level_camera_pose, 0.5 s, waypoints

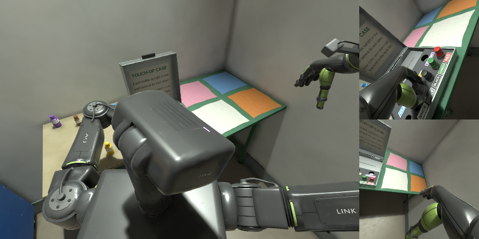R 396 301 441, 0 100 0, 1 0 100, 96, tips 15 -12 123, 21 106 124, 4 106 125, -13 107 122, -28 104 102. L -3 641 537, 0 100 2, -4 2 -100, 18, tips 15 -30 124, 23 -65 125, 6 -62 125, -10 -42 56, -22 -42 51. Base. Camera 1497, 0 68 73, 100 1 0
R599575360500600500501500600096t500500500i500500500m500500500r500500500l500500500 L499660384500600502496502400018t500500500i500500500m500500500r500500500l500500500 B500500500

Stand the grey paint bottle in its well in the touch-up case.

L499662384500600502496502400003t501493498i499504499m500503499
